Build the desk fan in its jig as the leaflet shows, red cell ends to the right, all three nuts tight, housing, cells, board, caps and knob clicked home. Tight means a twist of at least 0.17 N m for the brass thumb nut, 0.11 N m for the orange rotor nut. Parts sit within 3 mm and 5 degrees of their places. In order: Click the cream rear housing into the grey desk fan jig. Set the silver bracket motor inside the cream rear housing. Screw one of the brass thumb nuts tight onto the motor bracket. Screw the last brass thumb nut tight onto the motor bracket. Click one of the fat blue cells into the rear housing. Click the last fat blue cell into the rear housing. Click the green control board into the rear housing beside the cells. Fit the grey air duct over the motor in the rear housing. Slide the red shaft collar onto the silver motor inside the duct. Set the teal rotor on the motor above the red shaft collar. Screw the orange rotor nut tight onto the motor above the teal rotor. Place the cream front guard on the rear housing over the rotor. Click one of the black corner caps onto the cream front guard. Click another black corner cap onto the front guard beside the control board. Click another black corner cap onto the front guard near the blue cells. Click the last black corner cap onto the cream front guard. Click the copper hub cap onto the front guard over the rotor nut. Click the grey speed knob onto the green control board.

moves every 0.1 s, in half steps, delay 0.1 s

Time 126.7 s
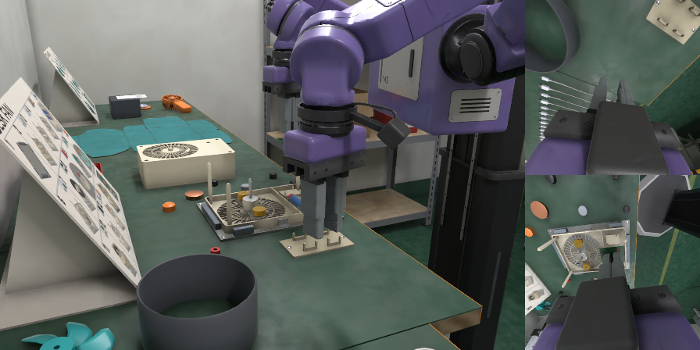C519 R514558474500600500590500544005e516483556 L519565382500600500580500560022e594473391

R501592496
R500592502
R500580502
R502564500
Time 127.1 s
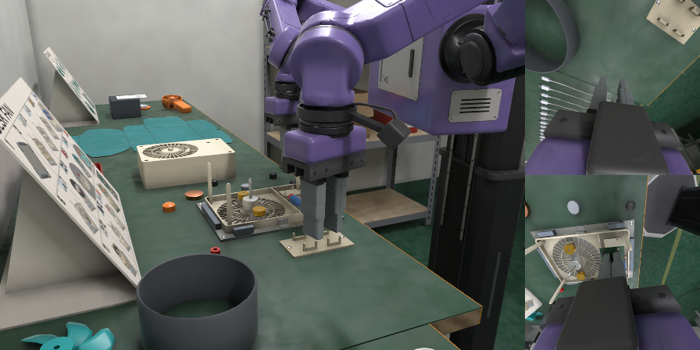C519 R514574474500600500590500544005e514491553 L519565382500600500580500560022e594473391

R502538500
hold
hold
hold
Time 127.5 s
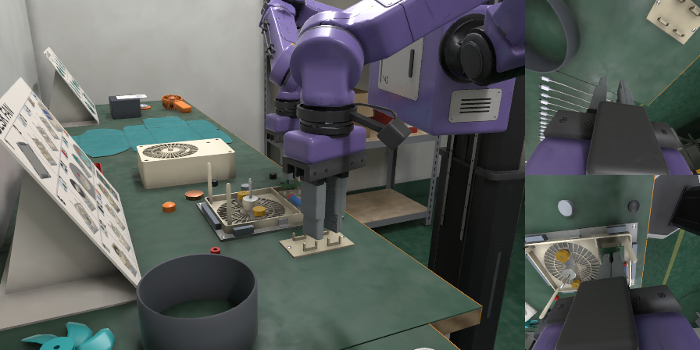C519 R514579474500600500590500544005e513493552 L519565382500600500580500560022e594473391

hold
R500500500
R498504500500498500500
R498510500
R498514502
R500514502
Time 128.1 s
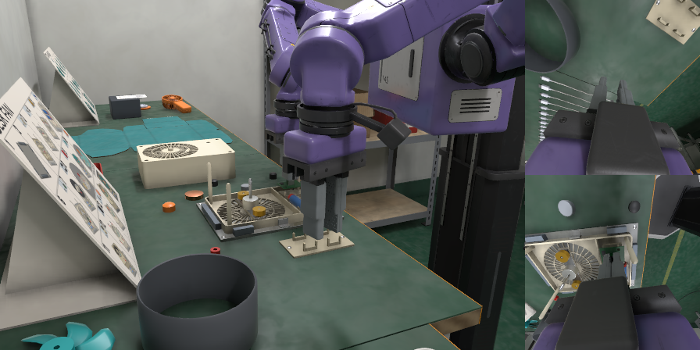C519 R514580474500600500589500545005e513494552 L519565382500600500580500560022e594473391

R500512500
R500512500
R500510500
R500508500
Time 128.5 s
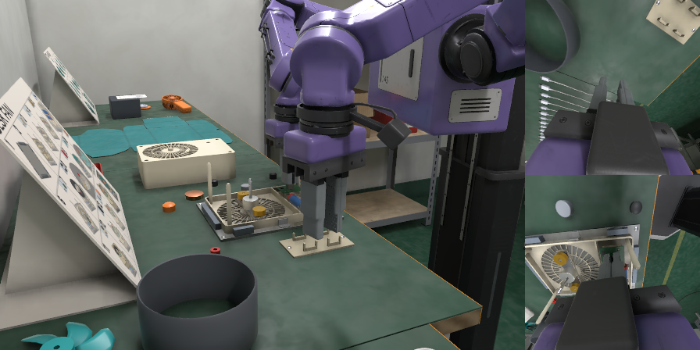C519 R514582474500600500589500545005e513495551 L519565382500600500580500560022e594473391

hold
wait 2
R500506500
R500512500
R500518502
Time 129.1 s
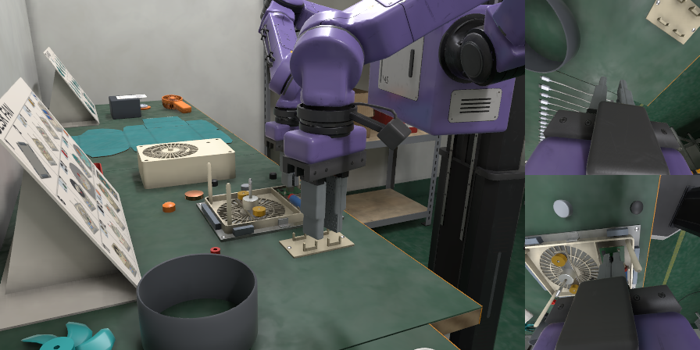C519 R514583474500600500589500545005e513496551 L519565382500600500580500560022e594473391

R500524502
R500530502
R500534502
R498526502e501504494
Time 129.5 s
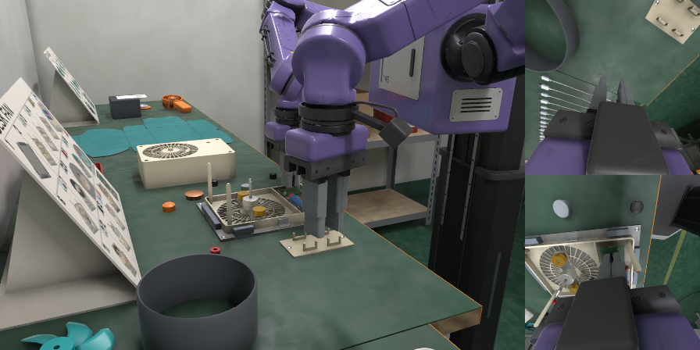C519 R514583474500600499589501545005e513496551 L519565382500600500580500560022e594473391

R500516502
R500508500
R500502500500500500510
R500500500500500500509
